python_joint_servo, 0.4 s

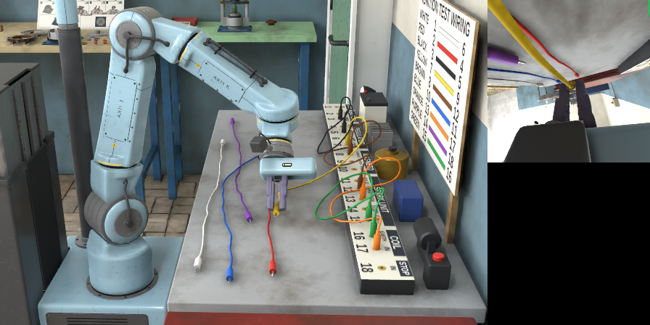R joints -39 7 -52 118 -64 68 -88, 413 -189 56, -3 -69 -72, 99 -11 7, 10. Torso joints 276. Base. Camera 412 -1302 597, -5 92 -38, 100 4 -1
arm.servo_j([-0.675, 0.121, -0.901, 2.066, -1.125, 1.191, -1.528])
arm.gripper.move(0.010)
torso.move(0.276)
base.move(0.000, 0.000, 0.000)

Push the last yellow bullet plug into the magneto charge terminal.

arm.servo_j([-0.701, 0.034, -0.870, 1.901, -1.009, 1.401, -1.542])
arm.gripper.move(0.000)
